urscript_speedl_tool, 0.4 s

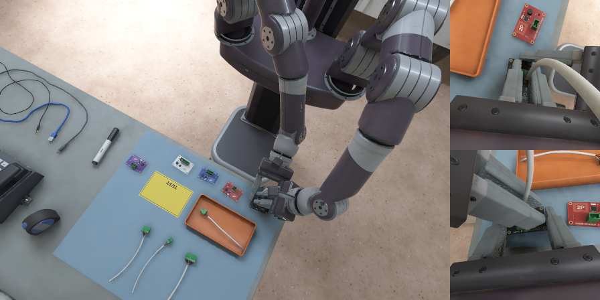R 173 749 154, -33 52 -79, -92 -1 38, 59. L 164 728 152, -51 84 20, 38 0 93, 14. Camera 768, 7 92 39, 100 -8 0

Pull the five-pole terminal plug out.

speedl(in_tool([0.000, 0.000, -0.001, 0.00, 0.00, 0.00]), a=5) # right
rq_move(127) # right
speedl(in_tool([0.026, -0.020, -0.038, 0.00, 0.00, 0.00]), a=5) # left
rq_move(236) # left
